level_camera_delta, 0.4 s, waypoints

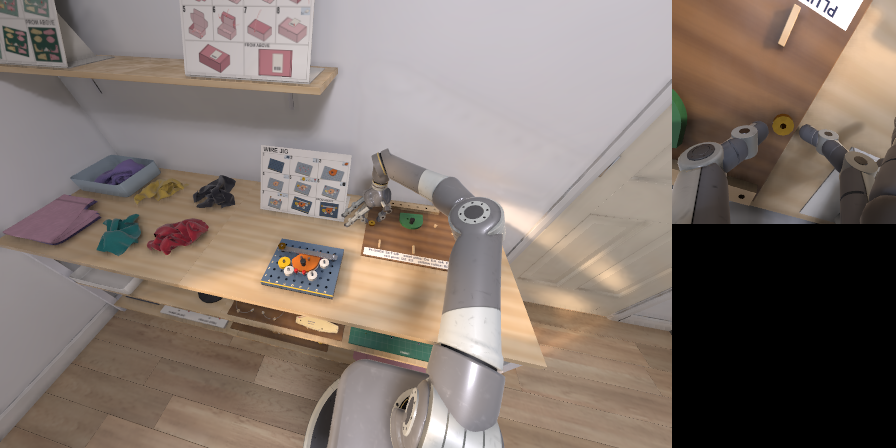R 164 708 707, -3 100 -1, -98 -3 -18, 37, tips 0 -31 176, 30 124 157, 0 29 178, -30 124 157. Base. Camera 758, 0 72 69, 100 0 0

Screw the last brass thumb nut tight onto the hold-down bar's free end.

R500516500500500500498t500502500i500500500m500498500r500499500 B500500500
